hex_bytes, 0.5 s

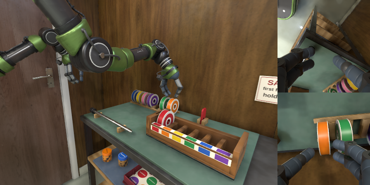R 170 173 685, 19 97 17, -70 0 72, 30, tips 0 -24 146, 12 23 147, -12 23 147. L -328 112 744, 27 96 1, 27 -9 96, 30, tips 0 24 146, 12 -23 147, -12 -23 147. Base. Camera 1155, 0 24 97, 100 -1 0

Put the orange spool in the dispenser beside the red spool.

80380289B800800800C8280080E8018007E58018007F57FF8017FC7FD800800800C2C800800800800800800800800800800800800
